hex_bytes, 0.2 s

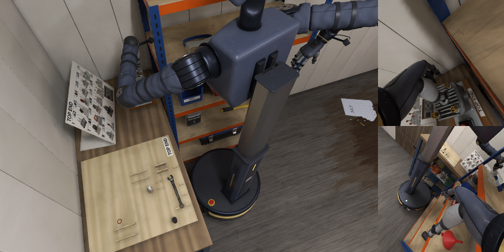R 576 893 955, 0 100 0, -88 0 -47, 96, tips 15 -12 123, 21 106 124, 4 106 125, -13 107 122, -28 104 102. L -329 921 1058, 1 100 -1, 40 -1 -92, 26, tips 15 -20 124, 15 -78 125, 6 -44 74, -10 -40 66, -21 -39 59. Base. Camera 1135, -3 83 55, 100 4 0

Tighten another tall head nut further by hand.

800800800800800800000800800800800800800800800800800800800800800800800800800800800800D4E8067B47E180D8817E08008007F38018007F4800800800800800800
